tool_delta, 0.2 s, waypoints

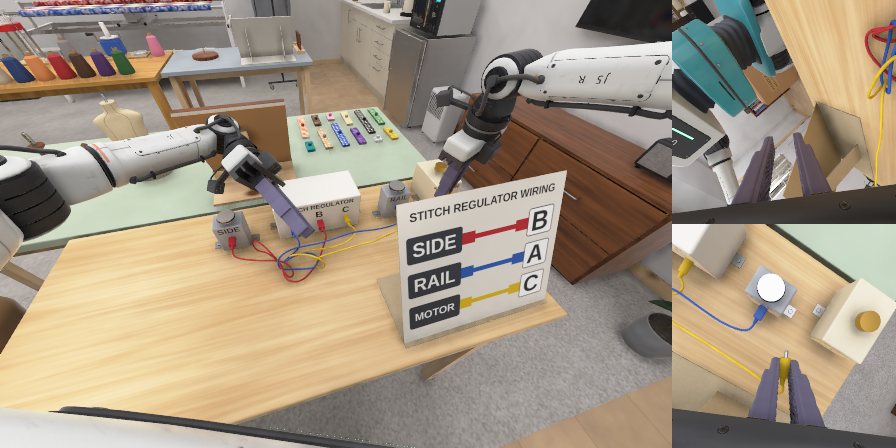R 258 376 441, -2 99 13, 78 -6 62, 13. L -59 322 279, 65 32 -69, 19 81 55, 27. Base. Head 6 48. Camera 1347, 0 74 67, 100 0 0

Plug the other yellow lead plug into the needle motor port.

R485532537499505524487 L500500500500500500500 B500500500
